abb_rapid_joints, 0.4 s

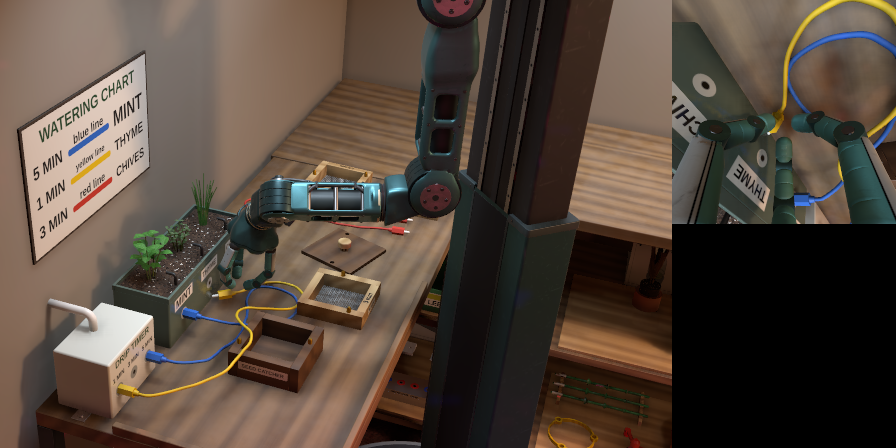R joints 22 -8 97 -45 -70 -91, 342 -193 46, 19 -14 -97, 14 98 -11, 20, tips 0 -19 152, 16 9 151, -16 9 151. Torso joints 813. Base. Camera 837 1218 1042, -38 -78 -50, -91 41 6
MoveAbsJ [21.9,-8.3,96.8,-44.9,-70.0,-90.8], vmax, fine, tool0;
g_MoveTo 20.2;
Set_thumb [0.0,-19.2,151.6];
Set_index [15.5,9.0,151.3];
Set_middle [-15.7,9.1,151.4];
Set_torso [812.9];
Set_base [0.0,0.0,0.0];

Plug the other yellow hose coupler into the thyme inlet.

MoveAbsJ [21.8,-8.7,96.5,-45.9,-68.5,-88.9], vmax, fine, tool0;
g_MoveTo 24.0;
Set_thumb [0.0,-20.3,152.0];
Set_index [17.5,10.5,152.1];
Set_middle [-18.0,9.8,152.1];
Set_base [0.1,0.0,0.0];
